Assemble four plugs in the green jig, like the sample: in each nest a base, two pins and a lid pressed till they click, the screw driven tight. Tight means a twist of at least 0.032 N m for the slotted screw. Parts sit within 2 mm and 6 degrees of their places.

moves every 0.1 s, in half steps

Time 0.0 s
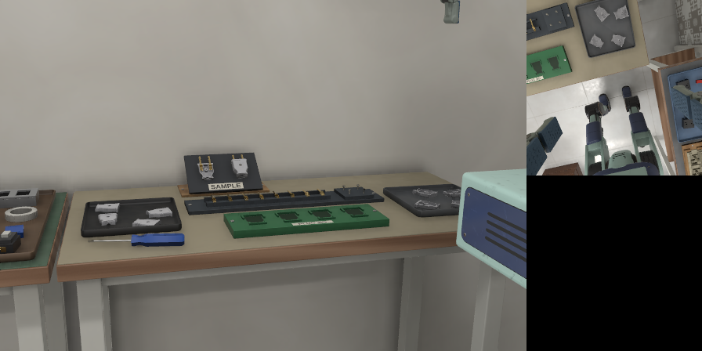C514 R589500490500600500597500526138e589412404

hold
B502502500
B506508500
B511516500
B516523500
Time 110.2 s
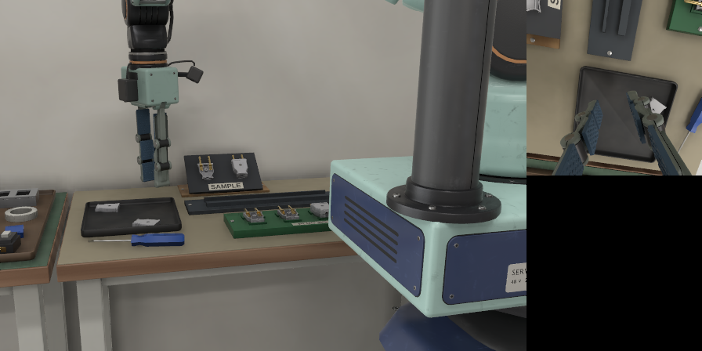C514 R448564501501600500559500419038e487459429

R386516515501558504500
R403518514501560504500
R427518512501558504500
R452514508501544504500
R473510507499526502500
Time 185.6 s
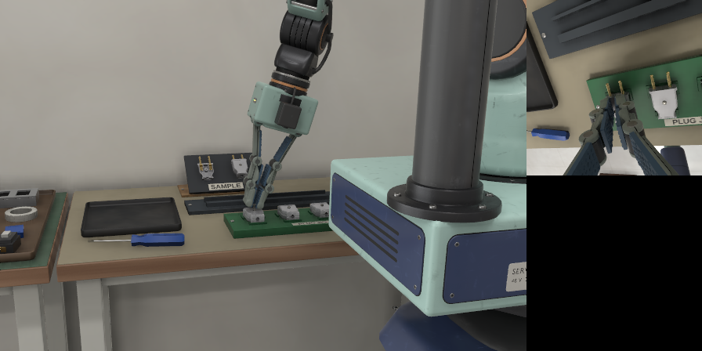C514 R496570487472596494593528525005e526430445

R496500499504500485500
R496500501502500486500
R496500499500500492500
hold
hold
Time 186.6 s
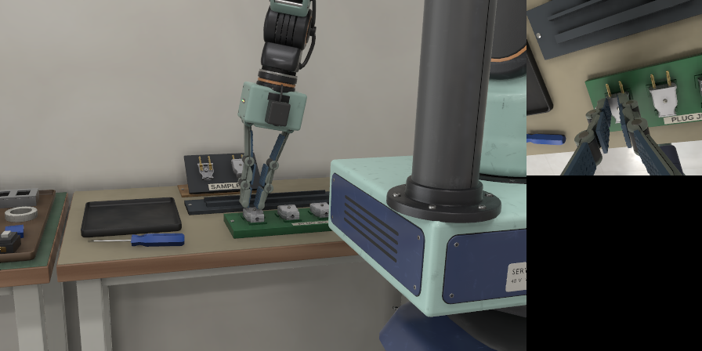C514 R495570487480598495595520525013e521430441

hold
hold
R500488500
R495476497502498501500
R466472479502486499500
R434474460502468494525
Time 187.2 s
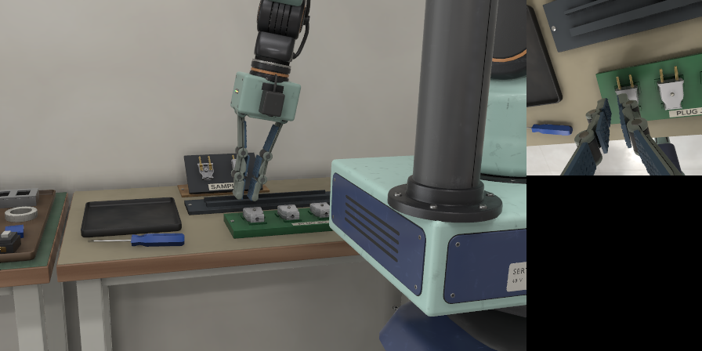C514 R490565484481598495593519532013e521428437

R409484447503440490500
R396496439505414489500e448520461
R391508434509402490500e442528462
R395514435511402490500
R413518446512400493500
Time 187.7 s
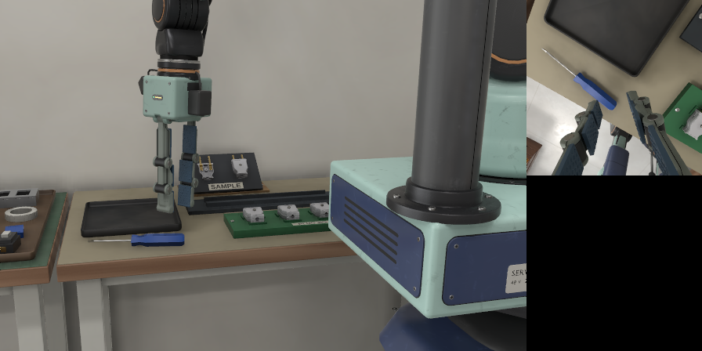C514 R463565468497600494540507591038e508433427

R435522458512404495500
R460520473509430498500
R477516486506458502500
R489508495503480503500
hold
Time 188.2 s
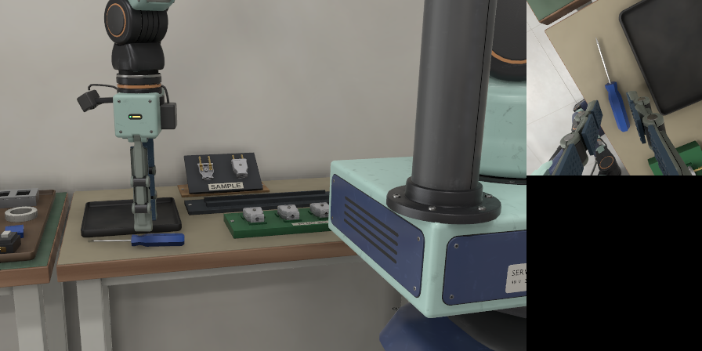C514 R455569463500600500494500600038e502437425

hold
hold
R501520502500498500494
R503538503500496500500
R503540503500496500500
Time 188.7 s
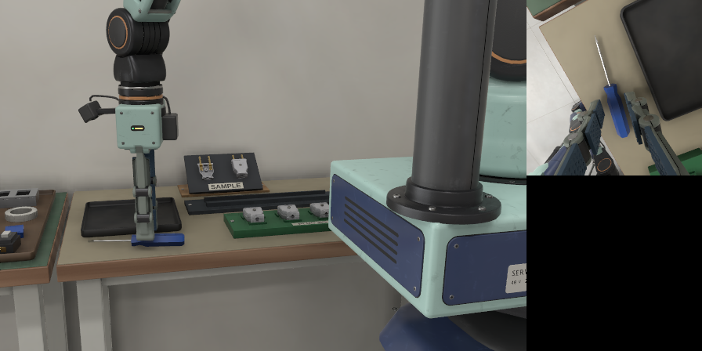C514 R455575463500600500492500600032e501439426

R502528501
R501516498
R500508500
hold
hold
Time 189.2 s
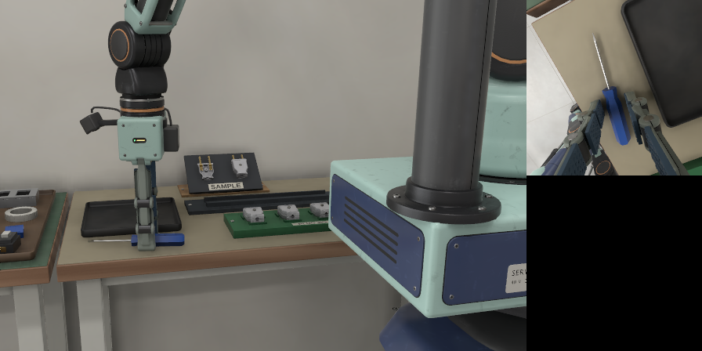C514 R455578463500600500491500600032e499441427

R498500499500500500468
hold
R500500500
hold
hold
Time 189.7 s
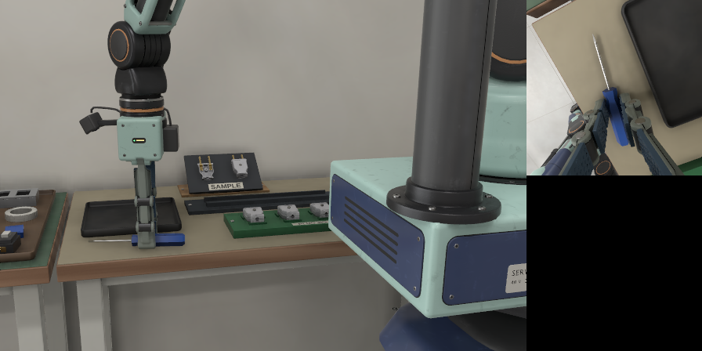C514 R455578463500600500491500600018e499441427

hold
R500478500
R502458499500502500500e515478481
R519456497499514496500
R536466491500532492500
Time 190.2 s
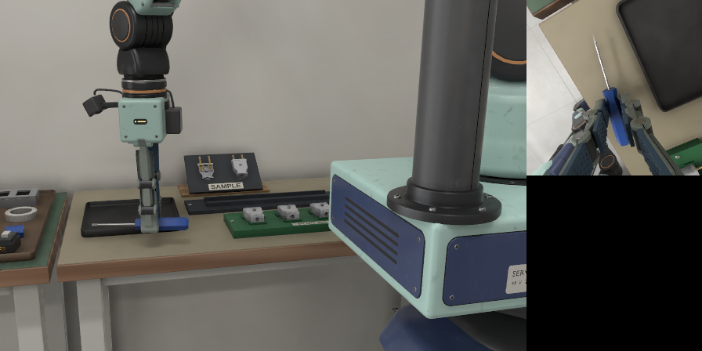C514 R458570463502600500499500600018e502437424

R542468476498564485500
R539468463495590480500
R529474460490602477500
R518478470485604477500
R509482482482604481500e481518509
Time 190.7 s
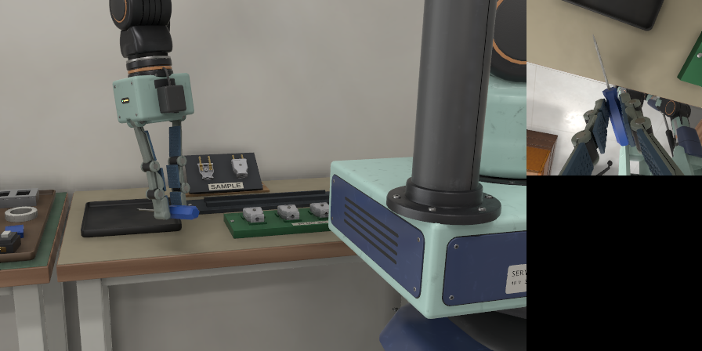C514 R466563454514598484575500566018e501436417

R502484494479604486500e485518525
R496488509477602492500e495516542
R494492523476602496500e505512553
R498496539475604500500e513508559
R501500552476604506500e521504559
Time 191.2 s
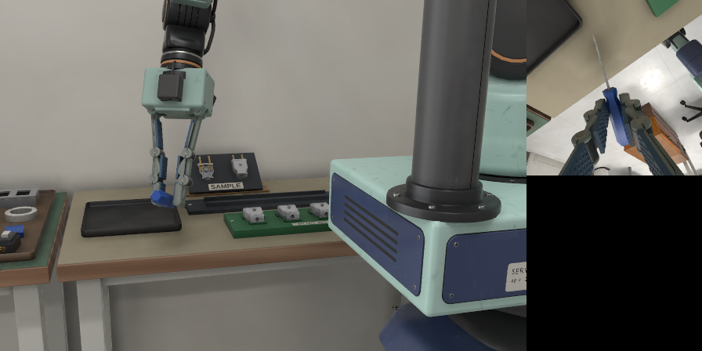C514 R465560460489590458597500475018e501440428

R506506564479604511500
R513512570480604513500
R512514571483604516500
R509514567489598520500e533488532
R508512548494574515500
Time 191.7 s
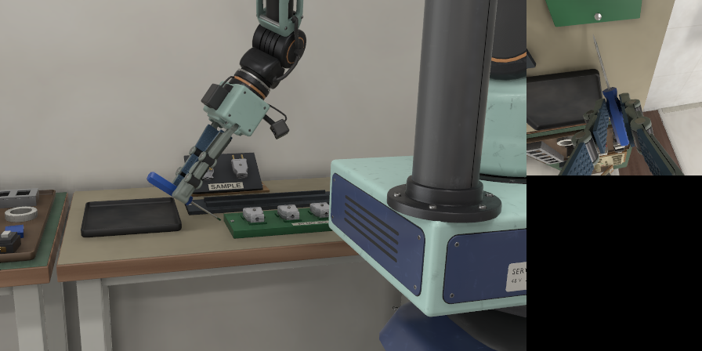C514 R467563478442578477537500407018e510438442

R507510529498546508500
R503506513499522504500
hold
hold
hold
hold
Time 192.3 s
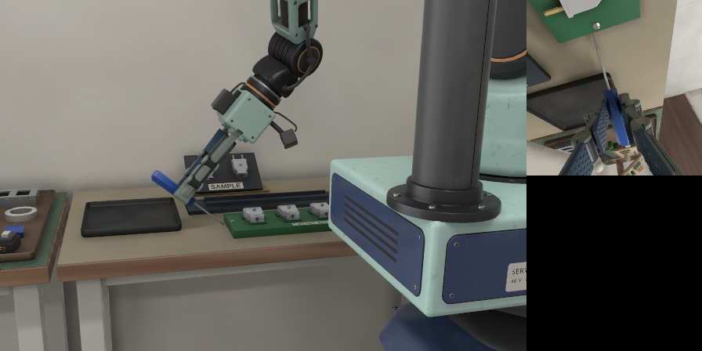C514 R468564480437576485523500403018e512438443

R506504502
R512506501501500498500
R514500502502500492500
R514492504504500485500
R519486505506500477500
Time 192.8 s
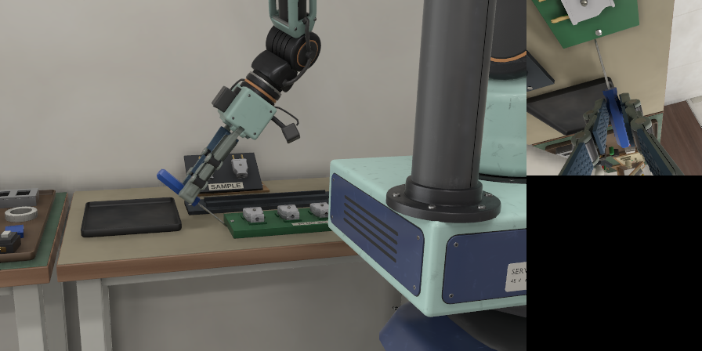C514 R470564481443581486523500403019e512436441

R521484508507500473500
R523482508508500471500
R523480508508500471500
R523482508508500471500
R521484508508500471500
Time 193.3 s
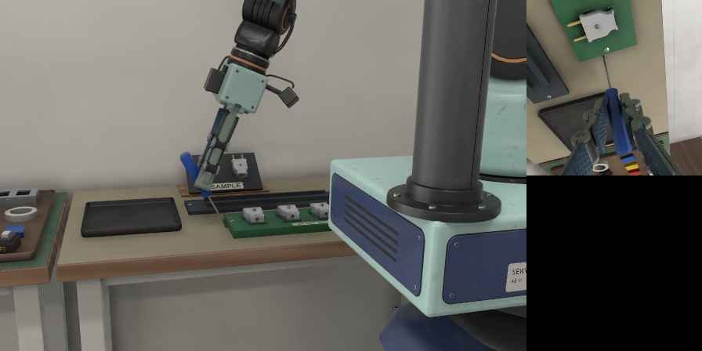C514 R476559482466593491523499403019e511431429

R521486508508500471500
R521488506508500471500
R521490506507500473500
R519492505507500473500e470516459
R519494505507500475500e470518463
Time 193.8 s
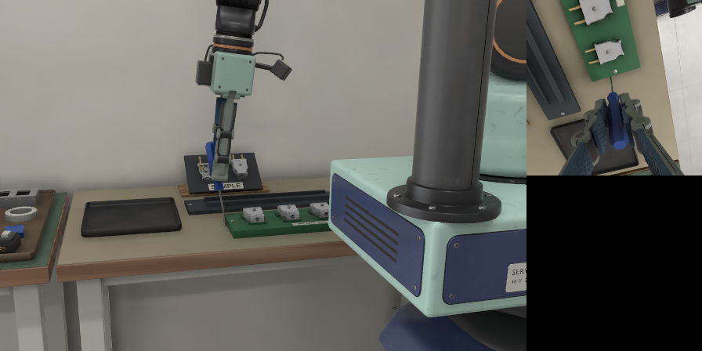C514 R481556484490599497523500403019e505433419

R517494505506500479500e475516471
R515496504504500485500
R510498503503498490500
R500490500502498494500
R490480497
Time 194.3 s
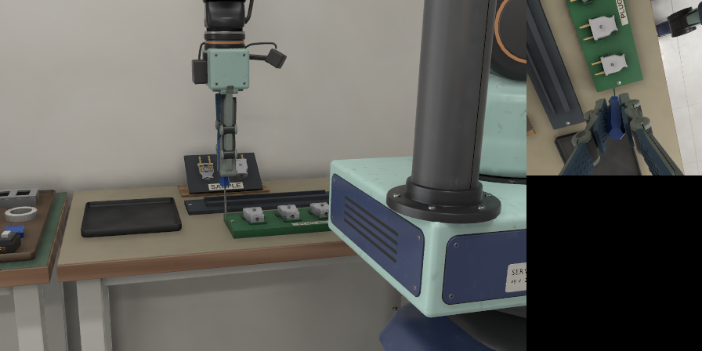C514 R484554484500600500524500403018e501435414

R490484497
hold
hold
R501484498
R502468499500494500500
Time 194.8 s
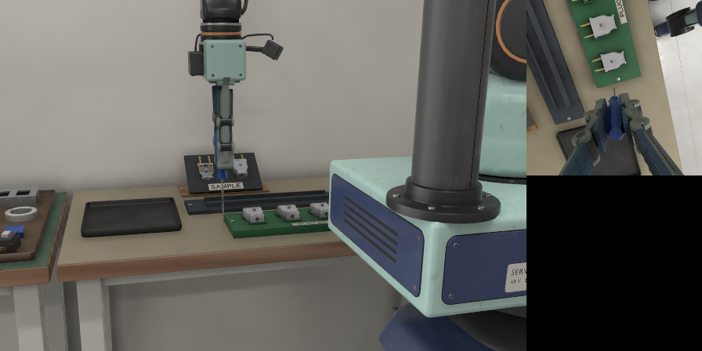C514 R483551484500600500524500403018e502434413

R520462501500454500500
R542466505498412499500
R550478505498394501500e562458525
R547488504498396499500e552468522
R534498503501436498500
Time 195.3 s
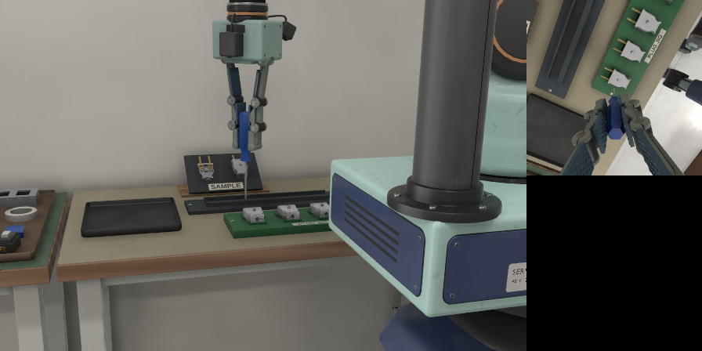C514 R493544485500600500586500449018e516425417

R520504501501478498500
R508504502
hold
R500500500500500500500
hold
R500500500500494500500
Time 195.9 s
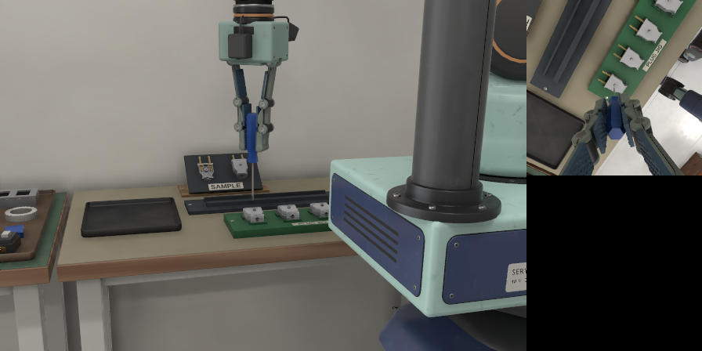C514 R495545485500600500588500452018e517424418

R501510502498466499500
R501518504496442499500
R501516504496458499500
R499510502
R500506500
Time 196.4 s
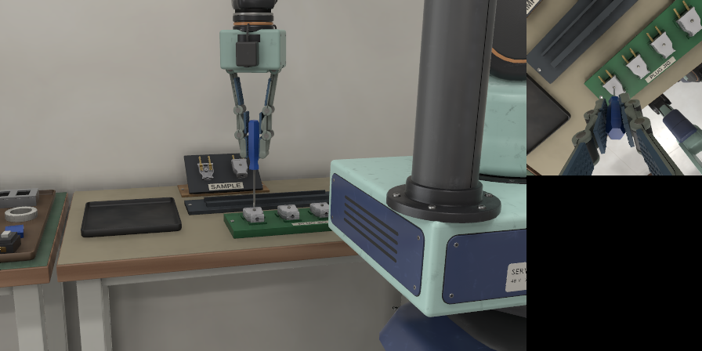C514 R495548486501600498598499480018e517425422

R500504500
hold
hold
hold
R500502500
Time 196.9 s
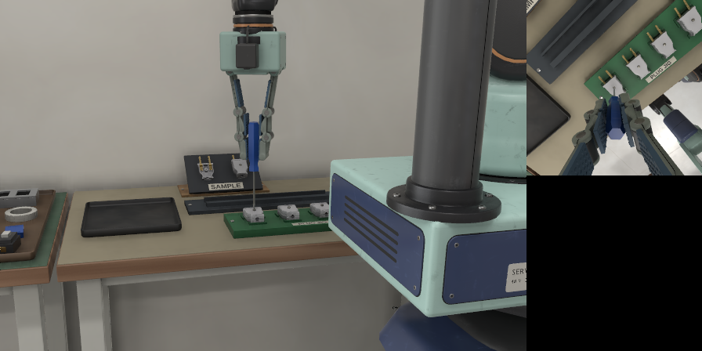C514 R495549486501600498598499480018e517425422

hold
hold
R500500500500498500500
R498498499500494500500
R498498499500468500500
R496498501500440500500
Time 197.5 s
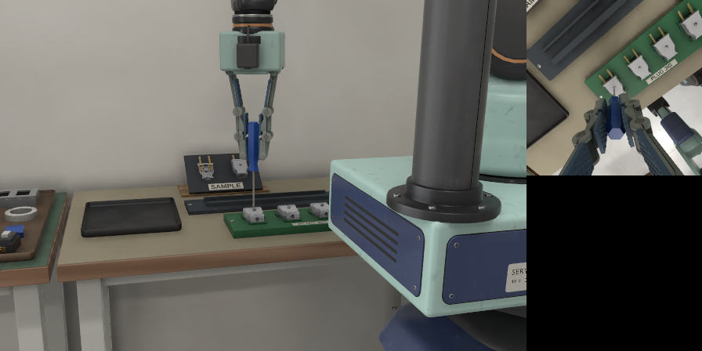C514 R495548486501600499599499490018e518424422

R496500501500442500500
R498504499500458500500e503500505
R504504499500478500500
R507502498
R504502499498502499500
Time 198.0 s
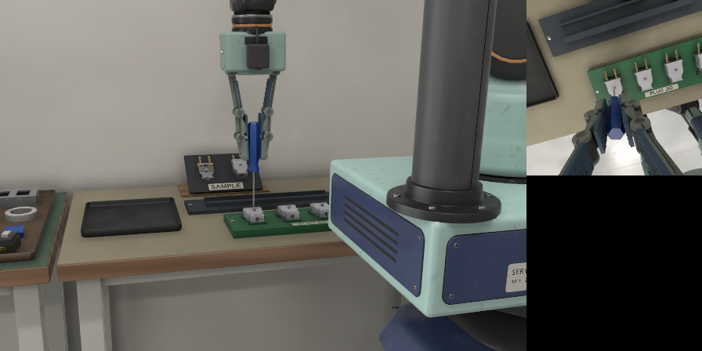C514 R495549486501600499597499523018e520424423

R498504499
hold
hold
hold
R500502500501550502500
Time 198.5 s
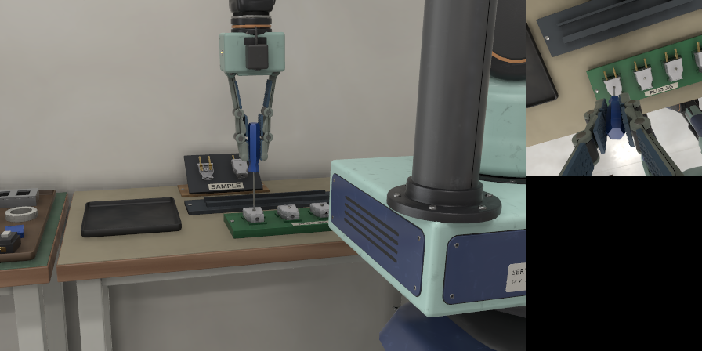C514 R495549486502600499598499522018e519424424

R502502499502600501500
R502502499502620501500
R502502501500620500500e467516477
R500502500500622500500
R500502500500612500500
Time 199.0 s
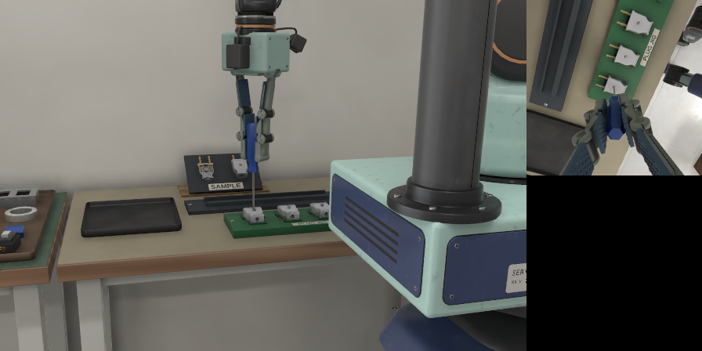C514 R495549486500600498569499427018e513427419

R501502498502570501500
R500502500502526501500
R500502500
hold
hold
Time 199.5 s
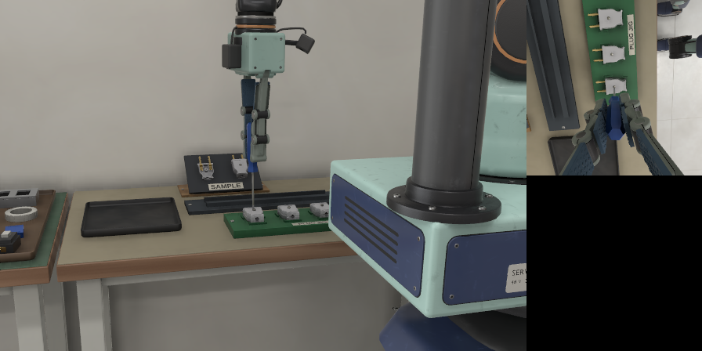C514 R495549485499600499542499409018e510428417

R500496500
R500492500500490500500
R500492500500450500500
R499498502498406499500e521488516
R499500504498384499500
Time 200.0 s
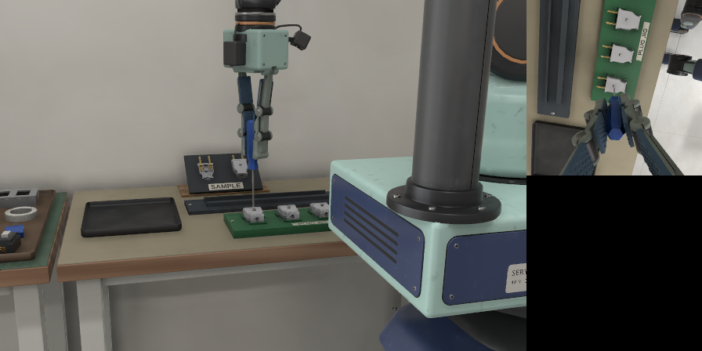C514 R495548486500600499572499431018e513426418

R498500501500382500500
R498498501500380500500
R498500499500382500500
R496500501500380500500e523492516
R496500499500380500500
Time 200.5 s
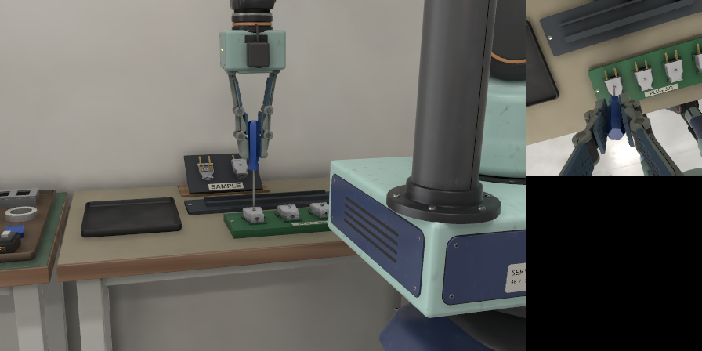C514 R495548486501600499594499534018e521423424

R497500497500380500500
R499500498498380499500
R499500498498380499500
R499500498500382500500e520494509
R501502496500380500500
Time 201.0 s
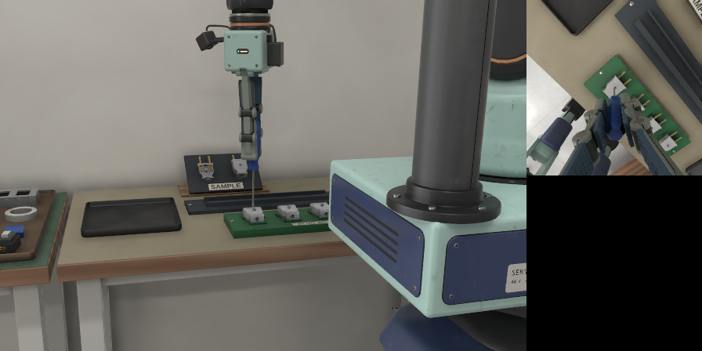C514 R494548485501600500509499600018e528421428

R501502496500386500500
R501502498500416500500
R501504498500452500500
R498504501500480500500
R498502506500498500500
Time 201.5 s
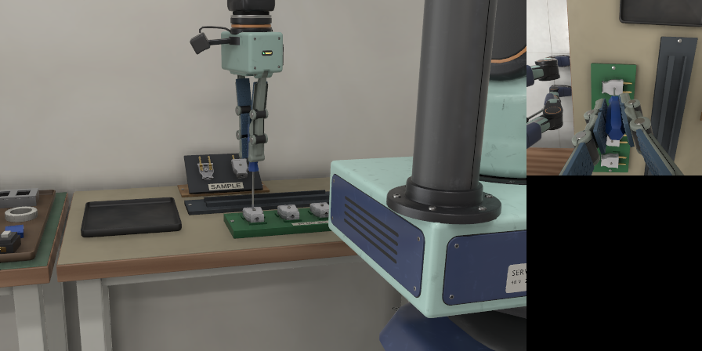C514 R494549485501600501447499585018e531421430

R499502504500514500500
R500502500500522500500
R501502498502516501500
hold
R500502500500502500500
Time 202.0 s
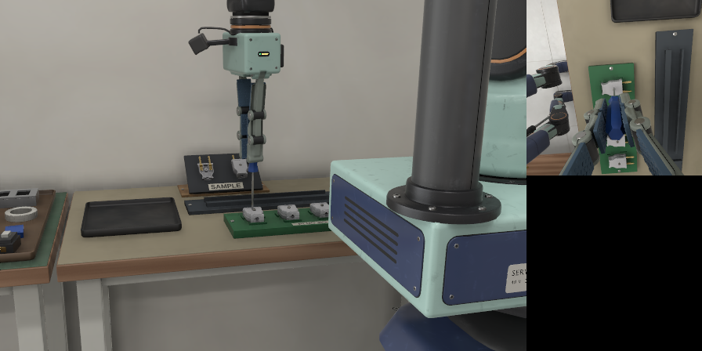C514 R494549485500600501457499590018e531421430

hold
hold
hold
R498500499501500498500
hold
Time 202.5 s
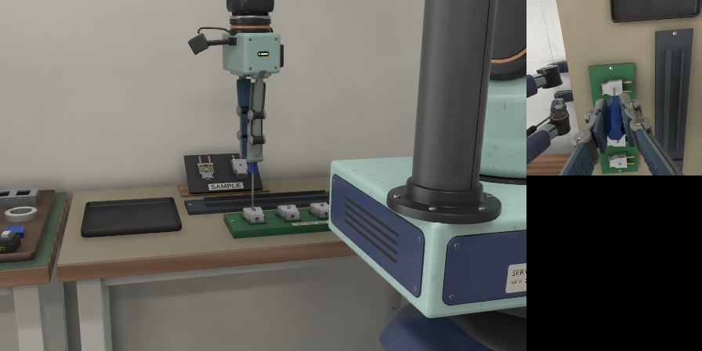C514 R494549485501600501457499590018e530421430

hold
R500496500
R501492498
R502494499500496500500
R507500498500494500500
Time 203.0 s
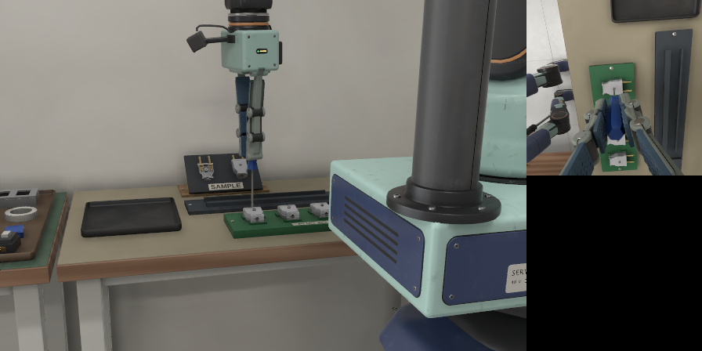C514 R494548485501600501456499590018e531421430

R504504499500494500500
R500506500500496500500
R499504504
R498502508500502500500
R499502504500506500500
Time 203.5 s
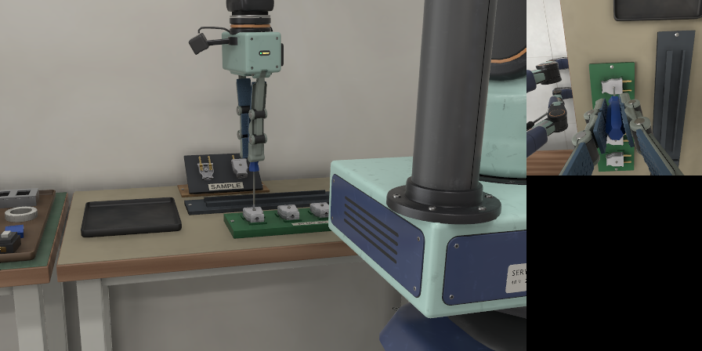C514 R495549485502600501454500589018e531421430

R501502498500506500500
R501502498502504501500
hold
hold
R499502502500550500500
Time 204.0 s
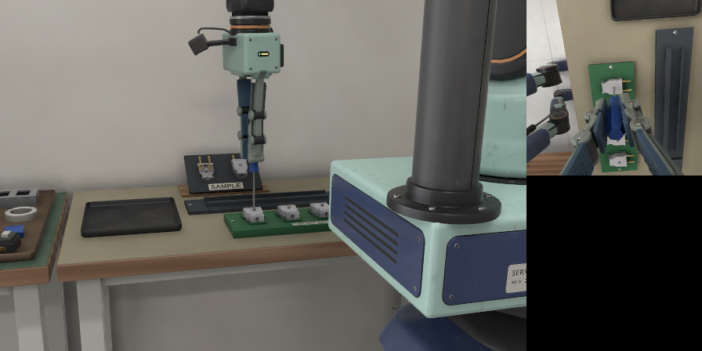C514 R495549485502600501457499590018e530421430

R499502502500600500500e473506487
R499502502500618500500
R501502502500620500500
R501502502500622500500
R501502502500620500500
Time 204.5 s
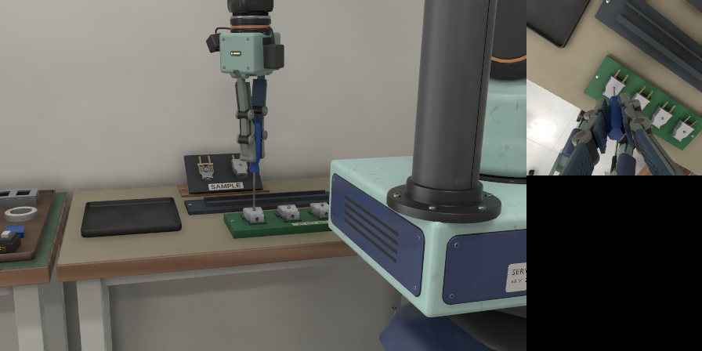C514 R495549486502600499555500583018e524422427

R501502502500620500500e470510482
R504502501500620500500
R502502501502620501500
R502502499502620501500
R502502499500620500500
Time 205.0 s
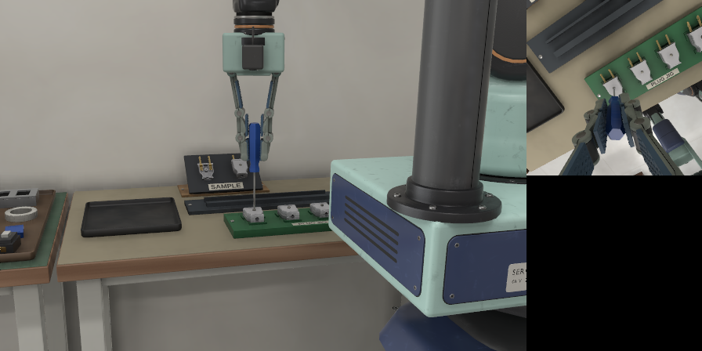C514 R496549486500600498599500486017e517425422

R502502499500620500500e465516476
R502502499500620500500
R502500499502612499500
R502496501501572498500
R500492500500518500500
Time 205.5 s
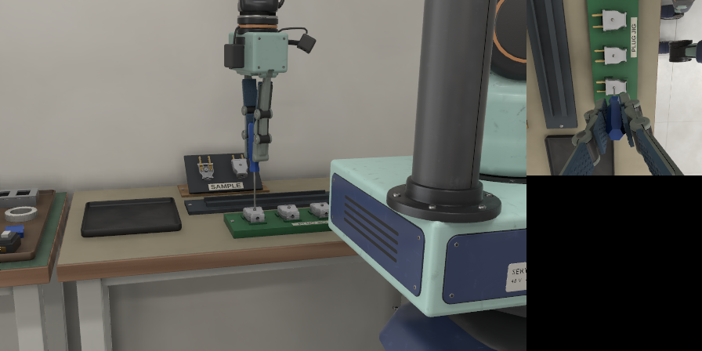C514 R496549486499600499544499410017e510428417

R498494501500454500500
R498498501500404500500
R497500503500384500500e527488522
R497498503500380500500
R496498499498382499500
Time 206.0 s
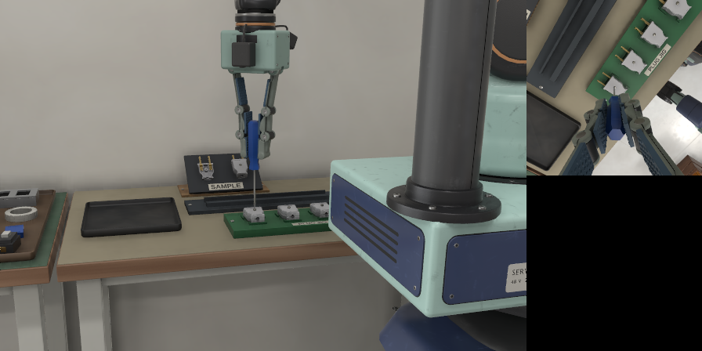C514 R496548486500600499595499469017e516425421

R496500499498380499500
R496500499500380500500
R496500499500380500500e522492512
R497500495500382500500
R497500495500380500500
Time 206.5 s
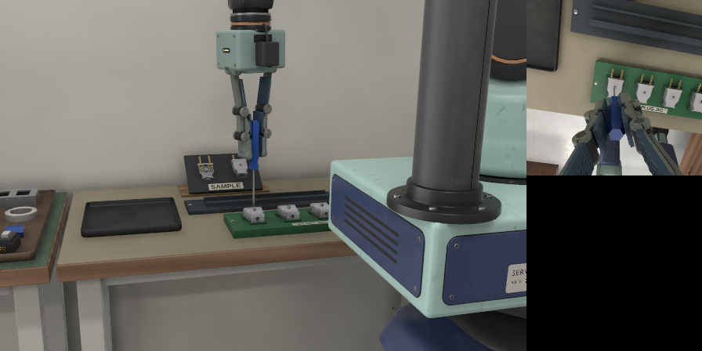C514 R495548486502600500569499572017e523423425

R499500496500380500500
R501500496498380499500
R501502496498380499500e520494511
R501502496500388500500
R501504496500418500500
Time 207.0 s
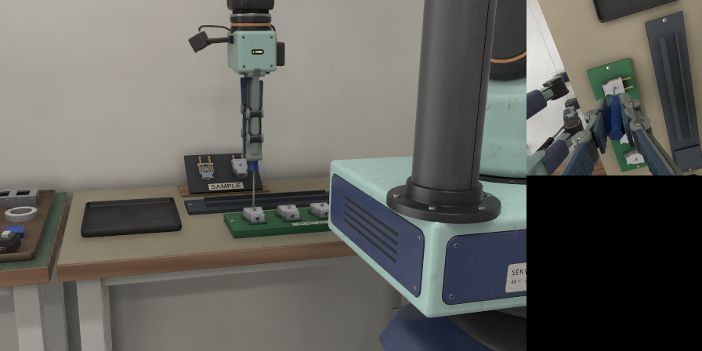C514 R495548485501600501467499594017e530421429

R502504501500452500500
R499502504500480500500
R498502506500498500500
R499502504500512500500
R500504500500522500500
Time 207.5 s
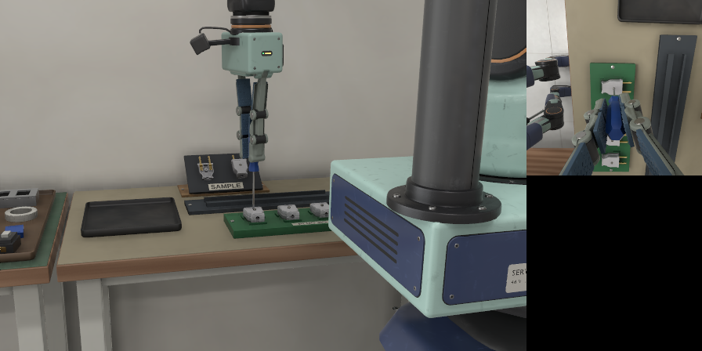C514 R495549485501600501450500587017e530421430

R501502498502518501500
hold
hold
hold
R499502502499550498500
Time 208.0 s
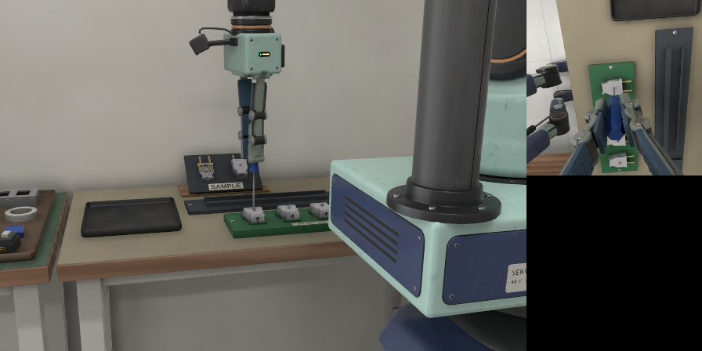C514 R495549485501600502457499590017e530421430

R499502504499600498500
R499502504501618498500e468510487
R501502502502620501500
R503502503502620501500
R503502503500620500500
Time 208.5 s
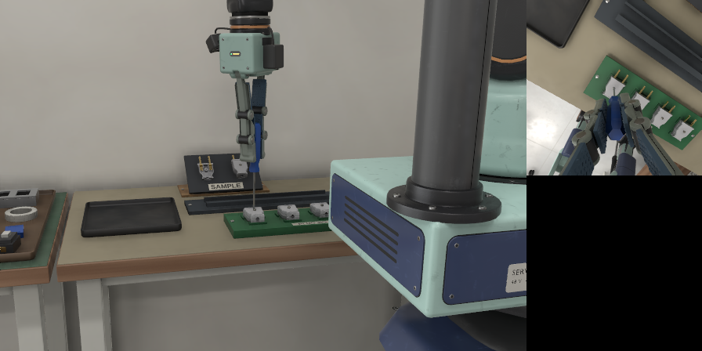C514 R495549486502600500555499583017e524423427

R503502503500620500500e469512484
R504502501500618500500
R504502501502620501500
R504502499502620501500
R504502499500620500500e469512477
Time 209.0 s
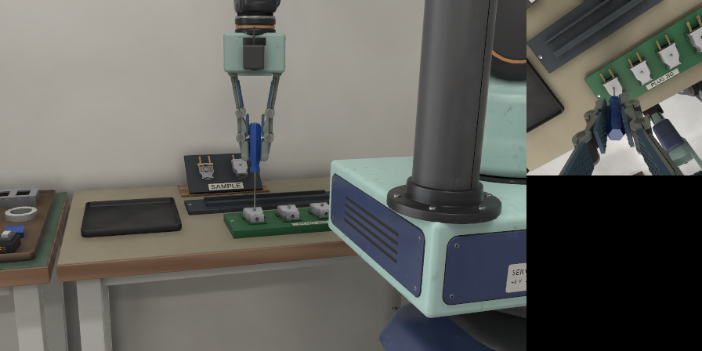C514 R496549486500600498599500486017e517425422

R504502499500622500500
R502502499501620498500
R503500497502610499500
R502496499502568501500
R500492500500518500500
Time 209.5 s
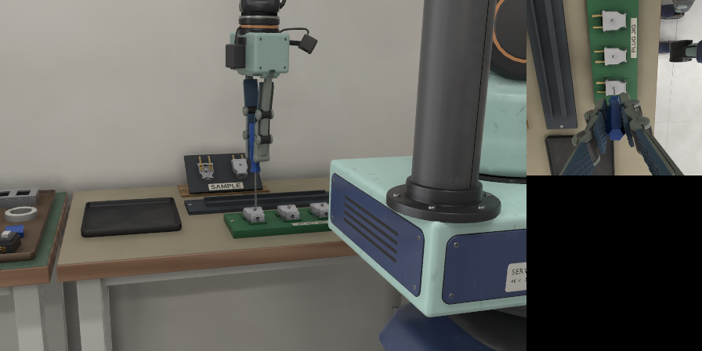C514 R497549486498600499545500410017e510428417

R499492502500454500500
R497498503500404500500e522490518
R497500503498384499500
R495500503498380499500
R494500500500380500500
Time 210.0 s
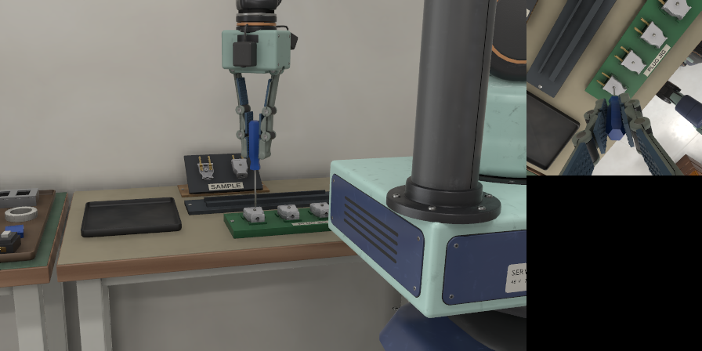C514 R496548486500600498595499469017e516425421

R494500498500382500500
R495500497500382500500e521492514
R496500499500382500500
R497500497500380500500
R499500496498380499500
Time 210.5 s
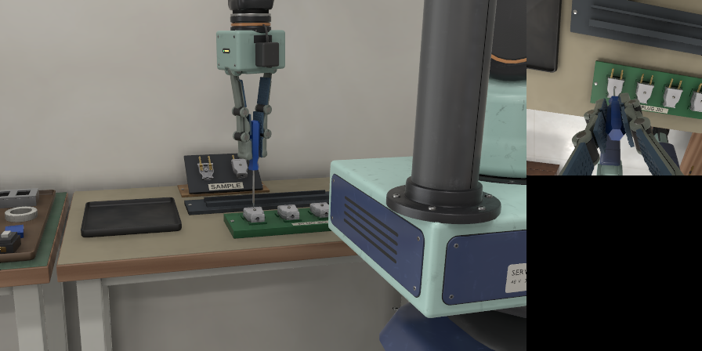C514 R495548486502600499570499572017e523423425

R499500496498380499500
R499500496500380500500e523492508
R502500494500380500500
R503502495500386500500
R502504499500416500500
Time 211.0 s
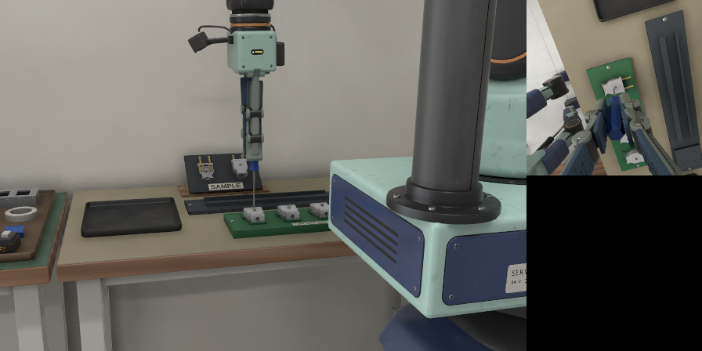C514 R495548485502600501467499594017e530421429

R502504501500452500500
R499502504500480500500
R498502506500498500500
R499502504500514500500
R500502500500522500500
